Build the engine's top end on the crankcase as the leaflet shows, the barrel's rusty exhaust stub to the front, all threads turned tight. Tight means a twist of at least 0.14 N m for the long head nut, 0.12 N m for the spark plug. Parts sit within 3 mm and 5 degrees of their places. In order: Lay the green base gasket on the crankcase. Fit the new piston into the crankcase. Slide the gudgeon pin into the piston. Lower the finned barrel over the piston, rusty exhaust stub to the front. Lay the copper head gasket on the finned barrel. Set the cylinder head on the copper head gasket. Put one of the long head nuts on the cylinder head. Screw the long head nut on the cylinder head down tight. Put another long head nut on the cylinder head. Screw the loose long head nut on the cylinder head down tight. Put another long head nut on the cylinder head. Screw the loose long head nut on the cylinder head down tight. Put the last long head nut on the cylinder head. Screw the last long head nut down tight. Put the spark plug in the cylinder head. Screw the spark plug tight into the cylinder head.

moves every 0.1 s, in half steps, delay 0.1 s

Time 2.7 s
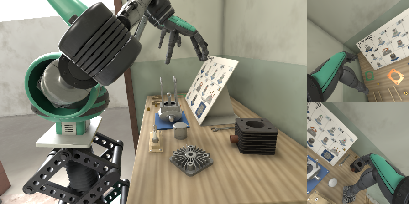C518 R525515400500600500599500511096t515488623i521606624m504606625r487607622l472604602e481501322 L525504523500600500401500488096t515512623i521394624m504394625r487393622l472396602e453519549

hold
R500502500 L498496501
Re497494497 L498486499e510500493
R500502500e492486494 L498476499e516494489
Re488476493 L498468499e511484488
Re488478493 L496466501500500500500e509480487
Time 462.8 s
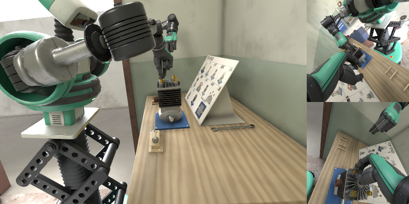C518 R506537451499600499543501590000t510541622i525557625m506551621r490540559l479540553e488493346 L520519507499600499533501594020t515470624i524435626m507436625r490460566l479461559e456499540

R494492508501610498500t508502499i498495498m500506502l500501499e490432572
R494492508499614498500t506501500i499496499r500502500e490440593
R494494508499596498500t502502499i499498499m500501500r500501500e490456584
R495494506501552498500t499502500i501500500m500497499r500499500e493478552
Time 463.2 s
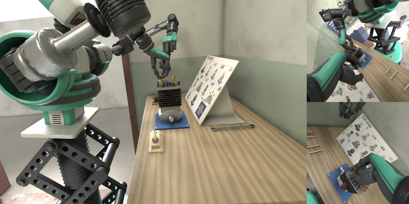C518 R506536452499600500597501524007t515536624i524558626m505558623r490541557l478541552e485478362 L520519507499600499533501594020t515470624i524435626m507436625r490460566l479461559e456499540

Rt496501499i501502500
R499498498499502498500t497500499i501503500m500496498
Rt498499499i500503500m500497498
Rt499498500i500503500m500499498
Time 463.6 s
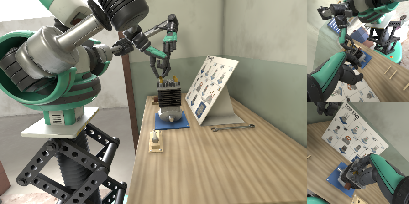C518 R506535452500600500600500510009t513535623i524560625m505559624r491540557l478541551e485478364 L520519507499600499533501594020t515470624i524435626m507436625r490460566l479461559e456499540

Rt501494500i500505500m500504500r500500503l500498502
R498500501t502494501m501507501r500499504l500498505
Rt502496501i499502500m501508502r500500507
Rm501504502r499501504
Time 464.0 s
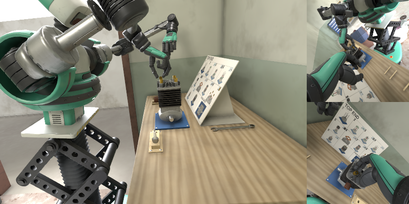C518 R505535452500600500599500510017t513531624i524564625m506562623r491540560l478539554e485478364 L520519507500600499533501594020t515470624i524435626m507436625r490460566l479461559e456499540

Rt501500500m500500501r499501503l501500502
Rr500500502
Rm500498500r500500502l500500502
Rl500500502
hold
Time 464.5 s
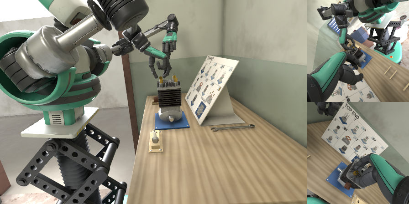C518 R505535452500600500599500510020t515530624i523564625m506564625r490540566l479539559e485477364 L520519507500600499533501594020t515470624i524435626m507436625r490460566l479461559e456499540

hold
R502500499500454500500
R501502498500408500500
R503502495500388500500e509552410
R503502495502388499500
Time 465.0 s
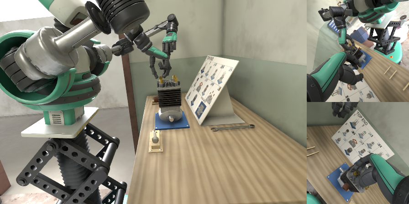C518 R505536452500600499592500540020t515530624i523564625m506564625r490540566l479539559e486481357 L520519508500600499533501594020t515470624i524435626m507436625r490460566l479461559e456499540

R503502497502392499500
R502502501502396499500
R503500503502398499500
R504500501500398500500e520584525
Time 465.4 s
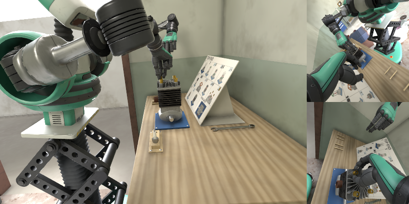C518 R506536452500600499536501593020t515530624i523564625m506564625r490540566l479539559e488494346 L520519507500600499533501594020t515470624i524435626m507436625r490460566l479461559e456499540

R504502499500394500500t500504500i500496500m500495500
R502504499500388500500
R501500502502384499500t500504500i500495500m500495500e511520593
R499500502500384500500t500504500i500498500m500497500
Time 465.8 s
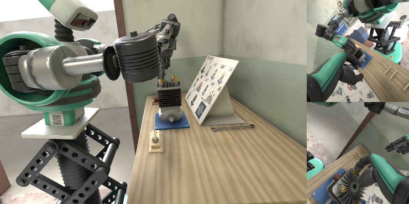C518 R507536452500600500462500592014t515532624i523562625m506561625r490540566l479539559e492508355 L520519507500600499533501594020t515470624i524435626m507436625r490460566l479461559e456499540

R499498502500426500500t501502499m500499499
R500502500500514500500t502512496i499494498m499495497r500500498l500500499
R501500496499584498500t503522491i498489496m499491495r500500497l501500497e498494417
R498498494499612498500t503527488i498487495m499489495
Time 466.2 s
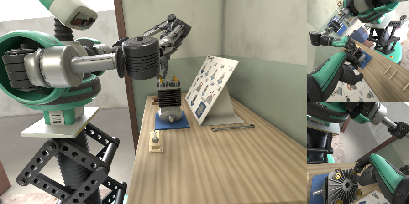C518 R507537452500600500433500574006t515536623i523559625m506555623r490540565l478539559e492509361 L520520508499600499533501594020t515470624i524435626m507436625r490460566l479461559e456499540

R495496497500614500500t504522491m500494497r500500497l501501497
R494496502502610499500t506521490i497485493r500500497e484452432
R495496504502606499500t507520492i497484494m500495499l500500498
R493494504502604499500t507518493i497486495m500497500r500500497l500500498
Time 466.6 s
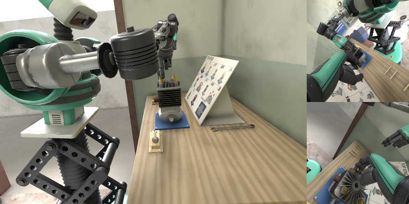C518 R507537451500600499507501600000t512540622i523559625m506549620r490540561l479540555e489500346 L520519507499600499533501594020t515470624i524435626m507436625r490460566l479461559e456499540

R493492504502606499500t507516494i498488496m500499500l500501498
R493492504500608500500t507512496i498491497m500501501r500501497l500501498
R493492506499610498500t507506499i499494498m500504502l500501498e494432556
R494492508499612498500t507503499i499495498m500505502r500501498e493434581
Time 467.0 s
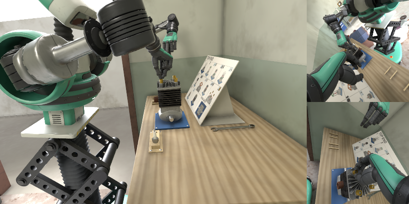C518 R506537451499600500567501574000t512539623i524559625m506549621r490540558l479540553e488491348 L520519507499600499533501594020t515470624i524435626m507436625r490460566l479461559e456499540

R494492508499604498500t505502500i499496499m500504502e491446590
R496492507499532498500t501502499i500498499m500501500r500500501
R500496506499446498500t498501499i500501500m500498499l500500501
R501498504499398498500t497500499m500499499
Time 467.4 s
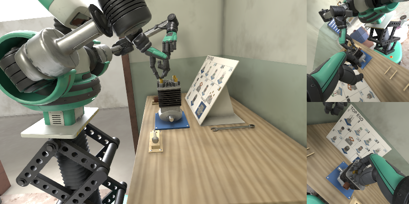C518 R506536451499600500596501530004t515536624i524560625m505552623r490541557l478541551e487484356 L520519507500600499533501594020t515470624i524435626m507436625r490460566l479461559e456499540

R501500504501386498500t498500499i500502500m500500499e504550430
R499500504501388498500t499499500i500502500m500502500
R499500504501392498500t500496500i500505500m501507501l500499501
R501502504500396500500t502494501i500503500m501513503r500500503l501499504
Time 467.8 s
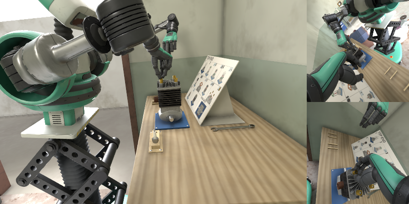C518 R506536451500600500546500589007t512534623i524562625m505551621r490541558l478541552e488495345 L520519507500600499533501594020t515470624i524435626m507436625r490460566l479461559e456499540

R501502502500396500500m502515504r500500504
R502502499500392500500t502503501i500495500m501506503r500499507l501499506
R502502499500388500500m500502501
R502502501500384500500t501505500i500494500e511522593
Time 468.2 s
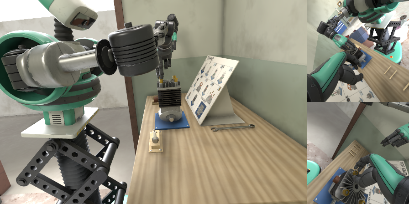C518 R506536452500600500471500596016t514532624i524562626m507564626r490540564l479539558e492507355 L520519507500600499533501594020t515470624i524435626m507436625r490460566l479461559e456499540

R501500502501384498500t501506499i499497499m499496499
R499500502502426499500t502519493i498490496m499489496r500501498l500500498
R498500501500514500500t504531485i497484493m499483492r500500497
R499500498498584499500t504533483r500500497l501500497e499492419
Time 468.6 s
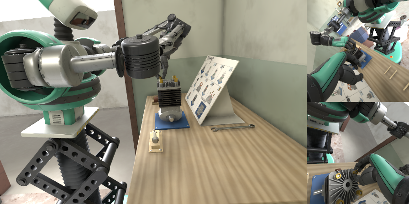C518 R507536452499600501421499562006t515536624i523558625m506557623r490541565l479539559e492509366 L520519507500600499533501594020t515470624i524435626m507436625r490460566l479461559e456499540

R497498497499612498500t504531485i497484494m500494498r500500497l501501497
R496496501499616498500t505527487m500499501r500500497
R495496504500610500500t505524489m500500501r500500497l500500498e481450430
R495496504502606499500t505519492i497488495m500502501r500500497l500500498
